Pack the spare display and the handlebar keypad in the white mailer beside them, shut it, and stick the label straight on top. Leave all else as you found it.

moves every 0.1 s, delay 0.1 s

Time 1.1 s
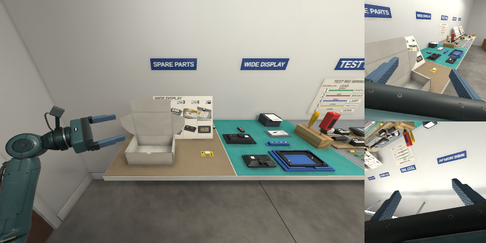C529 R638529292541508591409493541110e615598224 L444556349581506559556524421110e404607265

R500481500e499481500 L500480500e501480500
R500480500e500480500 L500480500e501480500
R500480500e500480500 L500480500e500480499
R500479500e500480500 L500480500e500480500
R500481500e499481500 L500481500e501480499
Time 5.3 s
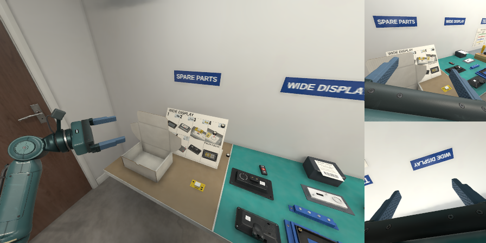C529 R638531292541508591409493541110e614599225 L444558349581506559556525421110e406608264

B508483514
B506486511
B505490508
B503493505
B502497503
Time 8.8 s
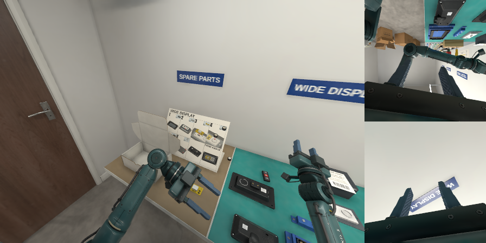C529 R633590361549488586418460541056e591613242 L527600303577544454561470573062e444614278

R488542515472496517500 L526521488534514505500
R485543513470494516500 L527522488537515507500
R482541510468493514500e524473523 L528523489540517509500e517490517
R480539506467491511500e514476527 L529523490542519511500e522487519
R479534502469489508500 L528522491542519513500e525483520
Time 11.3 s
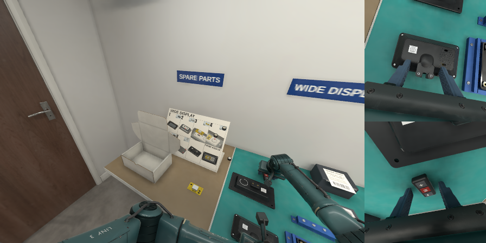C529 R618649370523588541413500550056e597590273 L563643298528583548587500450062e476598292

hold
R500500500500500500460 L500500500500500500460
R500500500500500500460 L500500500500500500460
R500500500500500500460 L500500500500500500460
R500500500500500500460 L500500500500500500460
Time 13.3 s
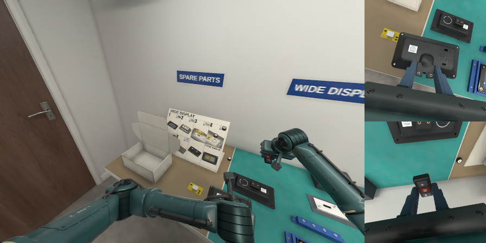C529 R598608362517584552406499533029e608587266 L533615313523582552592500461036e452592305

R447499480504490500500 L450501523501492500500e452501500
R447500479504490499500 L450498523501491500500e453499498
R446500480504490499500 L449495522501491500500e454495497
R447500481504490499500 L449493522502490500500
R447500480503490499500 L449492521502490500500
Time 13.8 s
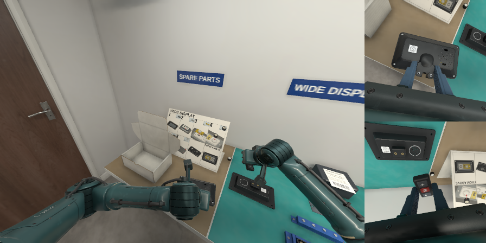C529 R569607351508579560401499515029e605593262 L506613325514581557597499476036e427590304

R447499479503490500500 L449490521502491500500
R447499479503491500500e482513503 L449490520503491500500
R448499480503492499500e479513505 L449491519503492500500
R449499480503493499500e478511507 L448493519504493500500
R452499481503494500500e477509508 L448494519504494500500
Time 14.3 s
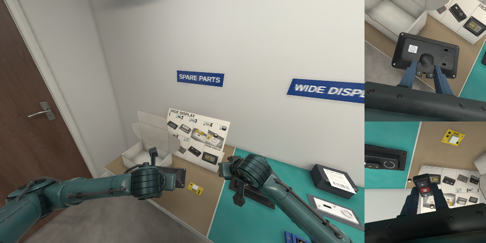C529 R541606340499576566400500499029e595600264 L478608336506578562600500491036e401581297

R461499484502495500500e480507507 L450495518504495500500
R472499489e483505506 L453495516504496500500
R485499494500498500500 L461497513503497501500
R495500498500499500500 L471498510
L485499506
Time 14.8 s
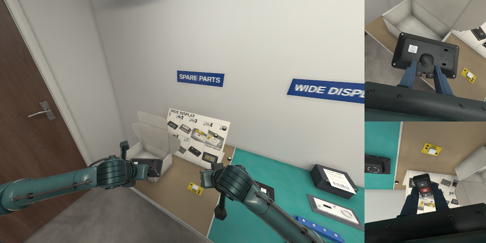C529 R528606335496574567400500493029e588602266 L455606344501574567600500498036e383569284

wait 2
L500500500
hold
B500502499
B500504499
B501506498
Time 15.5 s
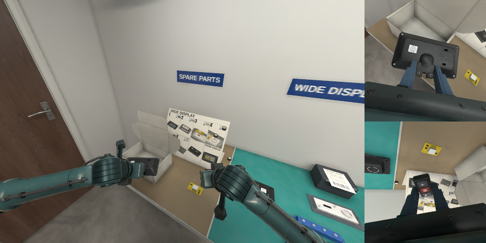C529 R528606335495574567400500493029e588602266 L454606344501574567600501498036e382568283

B501509496
L500499500 B501512495
B502515494
L499499500501500499500 B502517494
B502519493
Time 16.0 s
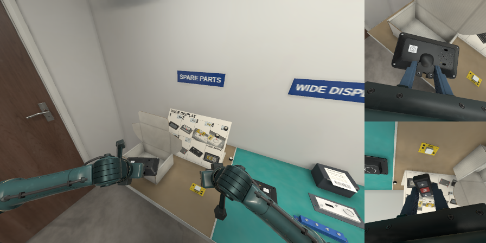C529 R528606335496574567400500493029e587602267 L454606345501574567600500498036e381568283

B502521492
B503523490
L500500500 B503526490
B503528489
B503529488
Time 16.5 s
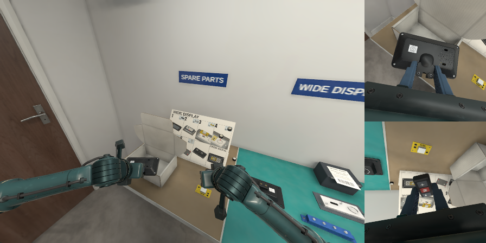C529 R528606335495574567400500493029e587602266 L454606344502574567600500498036e381568283

B504531487
B504533487
B504534487
B504535487
B504537486
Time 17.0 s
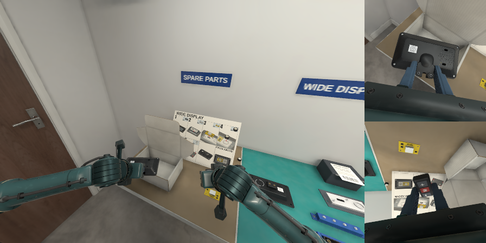C529 R528606335496574567400500493029e587602266 L454606344502574567600500498036e381568284

B504538485
B505539484
B505539484
B505540484
B504540485
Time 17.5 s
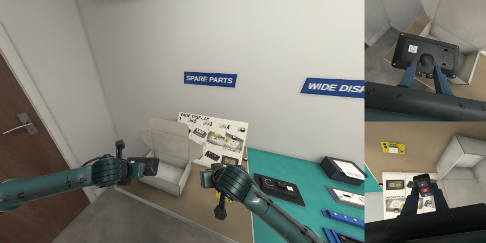C529 R528606335496574567400500493029e586602266 L454606344502574567600500498036e380568284

B504540485
B505539484
B505539484
B505539485
B504539485
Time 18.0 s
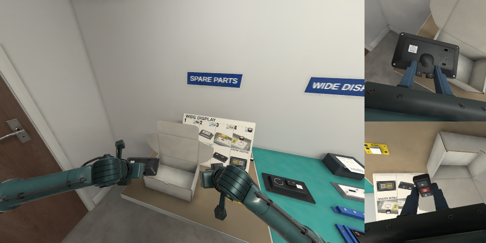C529 R528606335496574567400500493029e586602266 L454606344502574567600500498036e380568284

B504538485
B504537485
B504536486
B504534487
B504532487
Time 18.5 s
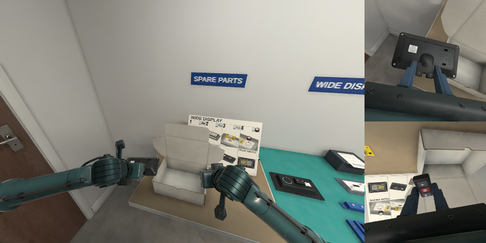C529 R528606335496574567400500493029e587602266 L454606344502574567600500498036e381568284

B504531487
B504530488
B503528489
B503526490
B502524491
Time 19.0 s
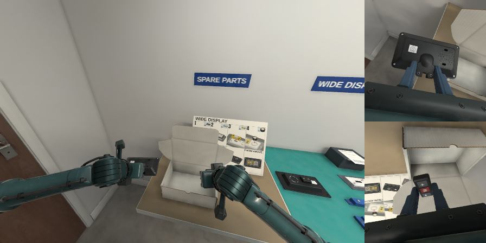C529 R528606335496574567400500493029e587602266 L454606344502574567600500498036e381568283

B502521492
B502519493
B502516493
B502514494
B501512495
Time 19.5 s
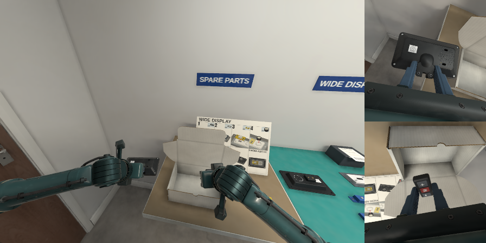C529 R528606335496574567400500493029e588602266 L454606344502574567600500498036e382568283

B501509497
B501506498
B500504499
hold
hold
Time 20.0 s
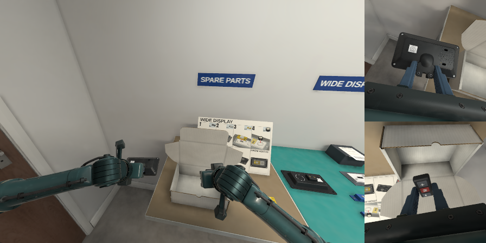C529 R528606335496574567400500493029e588602266 L454606344502574567600500498036e382568282

hold
hold
hold
R492503511498500502500
R483507523495500505500
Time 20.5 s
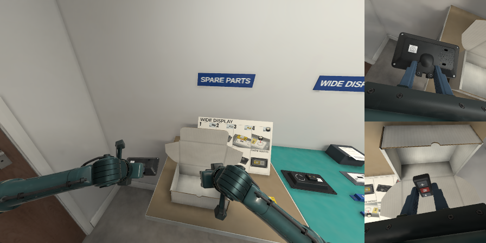C529 R528606335495574567400500493029e587602267 L454606344502574567600500498036e382568283

R475510531491500508500
R471514535488500511500
R471522534487500512500
R473531529488499511500
R478540522492499508500e477503503
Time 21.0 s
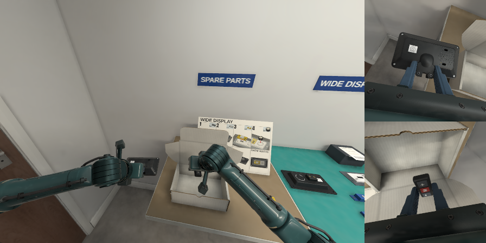C529 R514615353482584551402482496029e572599277 L454606344502574567600500498036e382568283

R483545516497500504500e481507497
R487548510e485508494
R489546508e486507494
R491539506
R493530504500500500500
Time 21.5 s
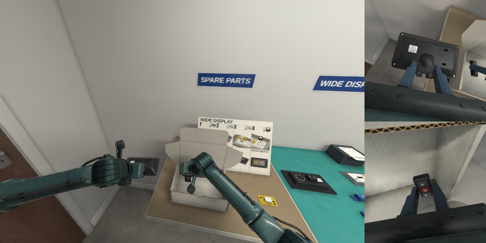C529 R506639360477586546403476497029e563602276 L454606344502574567600500498036e382568283

R496521503
R498514502
R499507501
hold
hold
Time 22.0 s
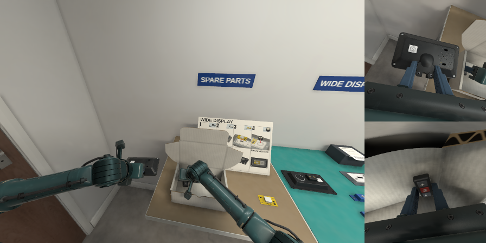C529 R504647362477586546403476497029e561602276 L454606344502574567600500498036e382568283

R499500499500500500510
hold
R500500500
hold
R502498500
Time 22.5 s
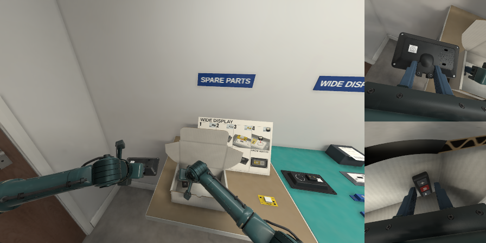C529 R504647362477586546403476497039e561602276 L454606344502574567600500498036e382568283

R504486498
R506471495
R510458493
R512451492500500501500
R516449491502500506500e521499497
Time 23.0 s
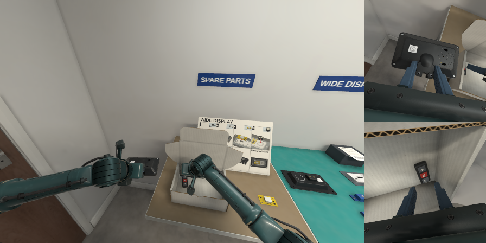C529 R508630359477585547403476497039e567601276 L454606344502574567600500498036e382568283

R520451490504500513500e525505489
R527459490502504521500
R533466490499508528500 L503499500
R536477490491513529500 L515500500
R537486490484518527500 L530502500499501500500
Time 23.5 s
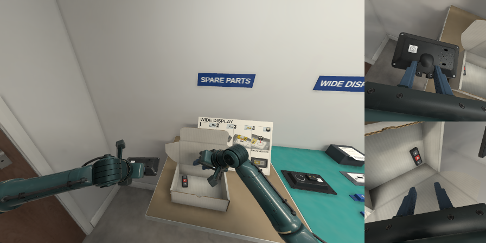C529 R523610353451572550420440508039e581605266 L456606345502574567600500498036e384570285

R536491491479519525500 L543503501498502500500
R535494491477519524500e504505490 L551503501498503501500
R535495491475519521500e502502496 L555503500497504501500
R535496491472519517500 L555503500497505500500
R535495491471518516500 L554503500497505500500
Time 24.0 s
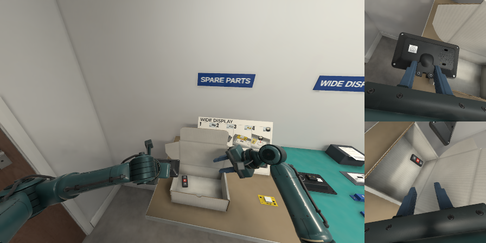C529 R543606348438569539462431561039e585606262 L483608345505578563600501492036e408582301

R535495490471518515500 L554503500497504500500
R537495490470518513500 L555503500497504500500
R539494491469518510500e529481504 L555504500497504500500
R543494495469518509500e543470503 L554506500497504500500
R545494501470518507500e540465507 L551511500497504499500
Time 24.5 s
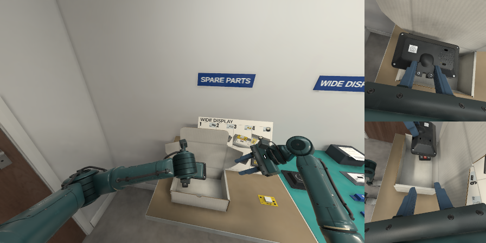C529 R564603343432570522502473596039e597598264 L513610345508582557599501484036e436585310

R535495518475515506500e521464521 L541525500498503499500
R521496533483510504500 L527539501
R509498535492505502500 L513548501
R501500528 L504549501500501500500
R499501516 L500541500
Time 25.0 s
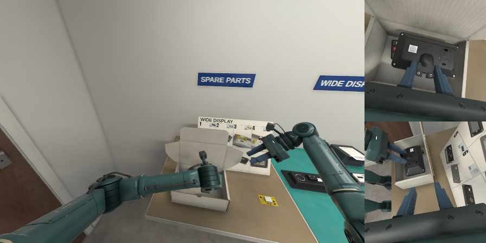C529 R575602357430570513519501598039e599581278 L526630345510583555598500482036e446591306

R499500506 L499532500
L499522500
L499515500
L500507500
hold
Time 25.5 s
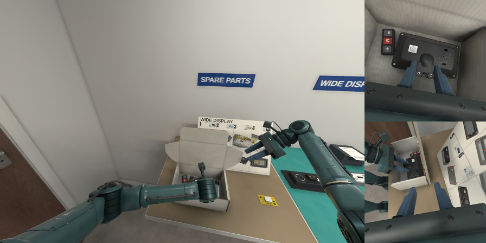C529 R575602358431571514519500598039e599580279 L526642346510583555598500481036e446594304

L500500500
hold
R500500500500500500531 L499500500500500500534
hold
hold
L500500500
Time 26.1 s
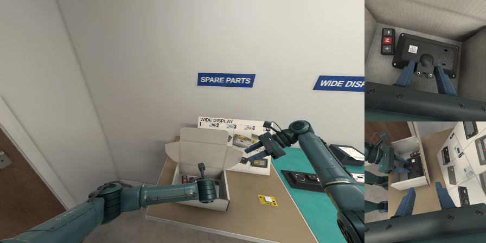C529 R575602358431571514519500598053e599580279 L526642346510583555598500481053e446594304

hold
hold
L500497500
L500485499
L500470499
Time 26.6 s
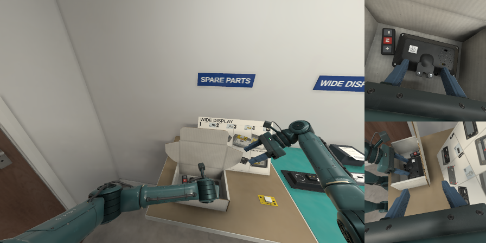C529 R575602358431571514519500598070e599580279 L526640345510583555598500481070e446594304

L499456500
L496449501500499499500
L488450504499496493500
L478456507499493485500
L471468511499489475500
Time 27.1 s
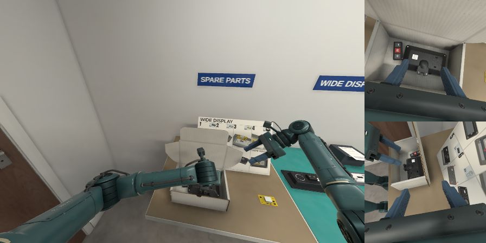C529 R574602358431571514519500598070e599580279 L522616346515582555599492485070e439587309

L468478513498486469500
L468487513493485467500e449515472
L469492511488485468500
L471494509483487470500
L472495509479488471500
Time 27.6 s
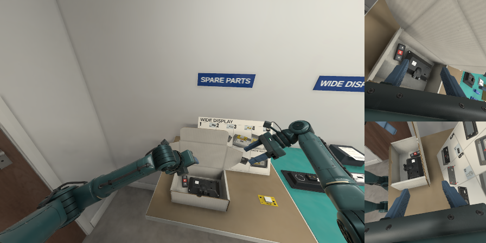C529 R575602358431571514519500598070e599581279 L506607352545572552579441514070e413593296

L472496509475488474500
L472497508472489478500
L472496506469490483500
L471496506466490486500e495495500
L470496507465489490500
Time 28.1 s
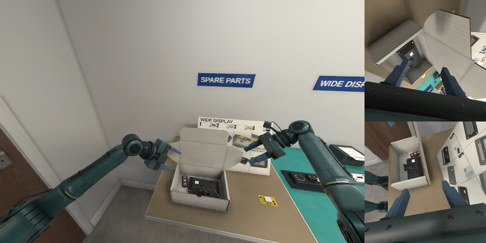C529 R575602358431571514519500598070e599581279 L492605356565570531546432557070e404591290

L469497509465489493500
L467496514464489497500
L468496520465490500500
L480497530472492502500
L494498537480494502500
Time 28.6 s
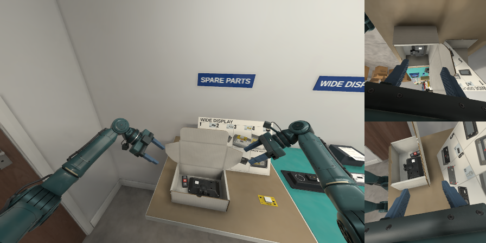C529 R575602358431571514519500598070e599581279 L473602364570571494522485596070e410582302

L504499535488496501500
L508500529
L507501518
hold
hold
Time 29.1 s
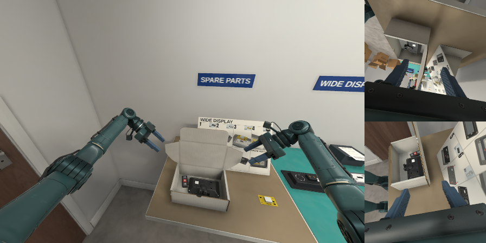C529 R575602358431571514519500598070e599581279 L476601378570570486518501598070e423574312

L499502500501500501500
R499501501500500500460 L500502500501500501460
R496505504500500500460 L507506498500500501460
R491510507500499500460 L514512496500499500460
R486514507500499500460 L519517495500499500460
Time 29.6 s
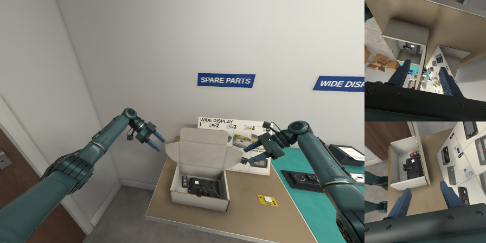C529 R573603359431571514519500598053e597580280 L478603378569571487518500598053e424576312

R483517505500500500460 L518518496500500500460
R486515503500500500460 L515515497500500500461
R490511502 L510510499
R495505501 L505505499
L502502499
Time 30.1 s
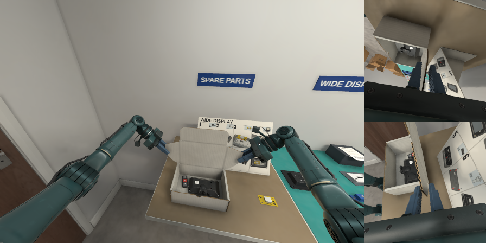C529 R566611361430571513518500598008e594583281 L485611376570571488517500598008e427580311

hold
R499500500500501500500
R499500497500507500500 L500500497500494500500
R498500494500514500500 L500500494500486500500
R497500491500522499500 L501500489500478500500
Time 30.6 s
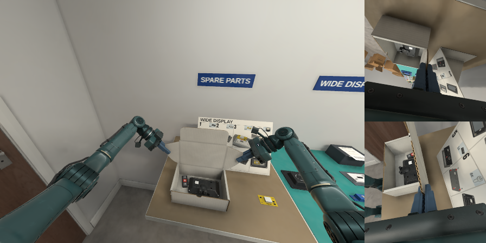C529 R566611361432571518525500597002e595588276 L485611375570571493511500599002e422583307

R495501489499527499500 L502500487499474500500
R493501488499529499500 L503500486499472500500
R492501489499529499500 L504500486499471500500e475512475
R491501490499529499500 L506499486499471500500e482510480
R490501492499530499500 L508499487499471500500
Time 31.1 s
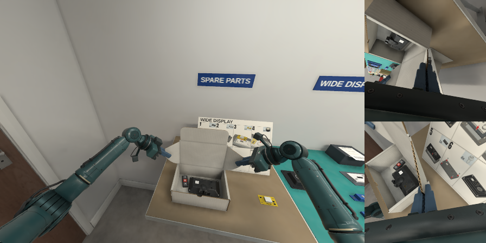C529 R563610355449570549570500572002e597603258 L486611369564571529459500591002e408592293

R489502493498530499500 L509499489499472500500
R488502494499530499500 L510499490499472500500
R487503496499529499500e472515497 L512499491500471500500
R487503497499529499500e466513502 L513499493500471500500
R487503499498529499500 L513498495500471499500
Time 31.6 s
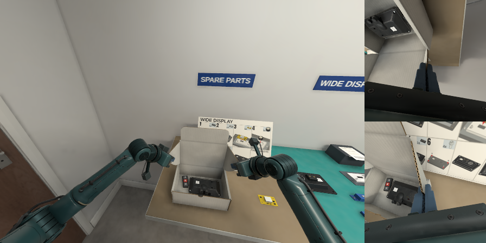C529 R556610351483571569597500523003e584611253 L491611363539572558417500556002e415600289

R487503499499529499500 L514499496500472499500
R487506498503527499500 L513501495504474498500
R489509495509523498500 L510505492510478497500
R492514491518514497500 L505509488518486495500
R497518487524506495500 L500513486525495494500
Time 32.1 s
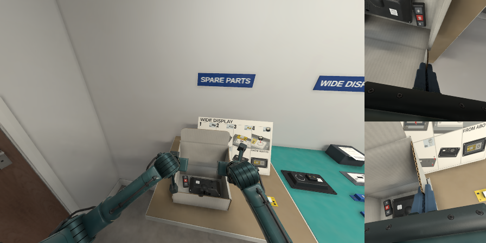C529 R550611349519563576597502475002e569617248 L497612359508563577401500511002e430610284

R499521486527501493500 L498516485528499494500
R500522488526501493500 L498516487527500494500e480510465
R500520491521501494500 L499515490521500495500
R500517494515501494500 L499512493515501496500
R500511497508500495500 L500507496509501497500
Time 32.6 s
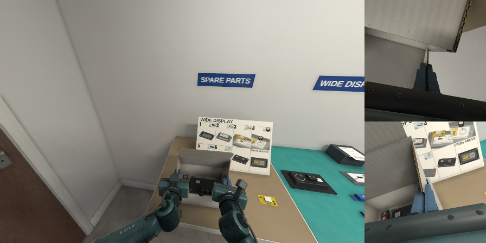C529 R548620343523521595597507475003e571621225 L496620353510521597401504510002e422615267

L501503498
L501500499
hold
L500500500500500500500
hold
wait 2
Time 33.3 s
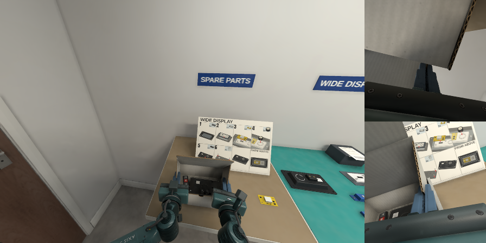C529 R548621343523515596597507476003e571621224 L496622353510516598401504510002e422615266

L500500500500500499538
hold
L500499499500501499500
R500502501 L500500499
hold
hold
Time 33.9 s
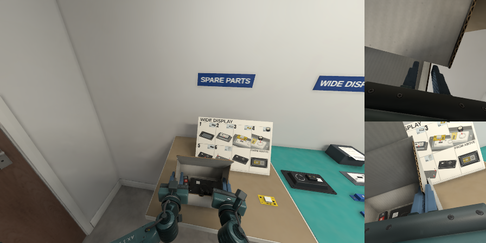C529 R548621343523516596597507476003e571621224 L496621352511515598401505511037e421615266

hold
L500499491
L499497476
L494495463499501501500
L487492458498503503500e476495479
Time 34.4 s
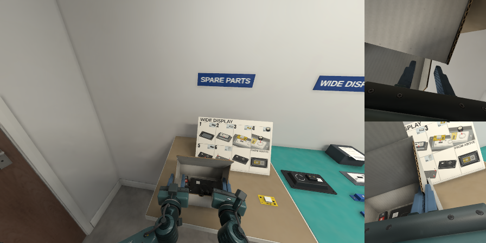C529 R548621343523516596597507476003e571621224 L495621345512516598401505511040e418616260

L476490473495506506500e462484492
L464488501492510511500e449469512
L459486522489514516500e443454528
L462484530487517518500e446442536
L476479529487517518500
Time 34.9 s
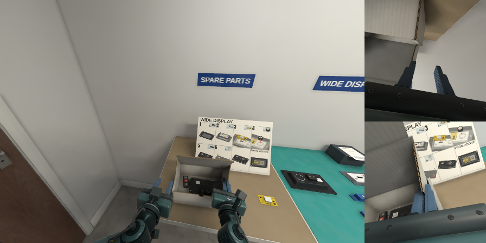C529 R548622343523516596597507476003e571621224 L479614342524533591405488530040e393597268

L492473526487517518500
L505469524486518519500
L514467523485519520500
L520465521485522519500
L524462520487528516500
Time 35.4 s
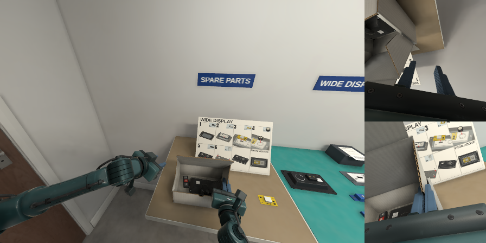C529 R548621343523516596597507476003e571621224 L479598355534564569429470564040e393576292

L527460519489531512500
L535464513490532509500
L542472503490531508500
L548488490491529508500
L550501480492526508500
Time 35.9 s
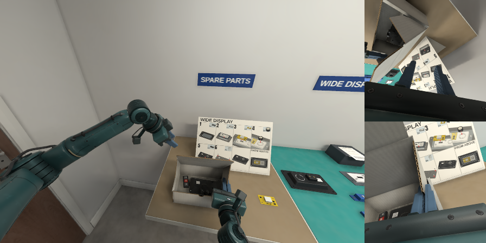C529 R548621343523516596597507476003e571621224 L498580361547583530482476595040e414564312

L550508476493522507500
L545509476495518505500
L532510478497512503500
L518510481498505501500
L506513482499502500500
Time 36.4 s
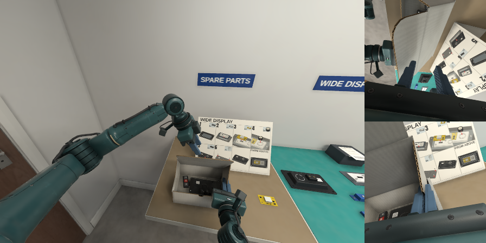C529 R548621343523516596597507476003e571621224 L520584348544590506517486598040e432564318

L500515484
L499519487
L499522490
L500525497
L501525503
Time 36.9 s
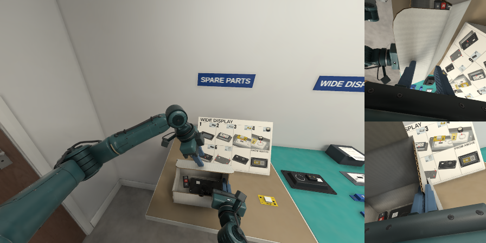C529 R548622343523514596597506476003e571621224 L520593342544590505518486597040e429570316

L502524509
L502524513
L502528515
L502534517
L502534515
